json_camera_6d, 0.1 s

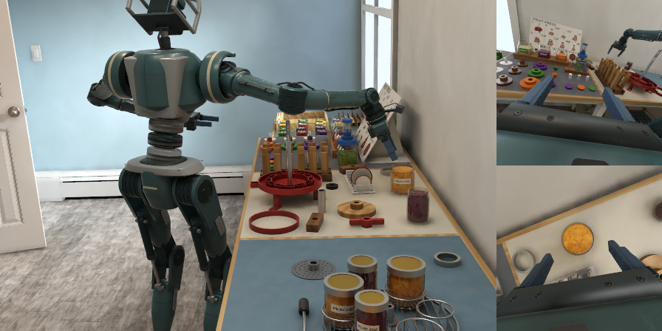R 496 -45 2039, 46 87 17, -20 29 -94, 104. L -153 -188 2546, 97 10 -23, -25 28 -93, 92. Base. Camera 699, -5 -96 -28
{"right": {"position": [0.496, -0.045, 2.039], "rotation": [0.868, -0.394, -0.303, -0.196, 0.290, -0.937], "gripper": 0.104}, "left": {"position": [-0.153, -0.188, 2.546], "rotation": [0.033, -0.955, -0.296, -0.247, 0.279, -0.928], "gripper": 0.092}, "base": [0.000, 0.000, 0.000]}

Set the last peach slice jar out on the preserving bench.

{"right": {"position": [0.504, -0.034, 2.042], "rotation": [0.868, -0.394, -0.303, -0.196, 0.289, -0.937], "gripper": 0.104}, "left": {"position": [-0.153, -0.188, 2.547], "rotation": [0.033, -0.955, -0.296, -0.247, 0.279, -0.928], "gripper": 0.092}, "base": [0.000, 0.000, 0.000]}
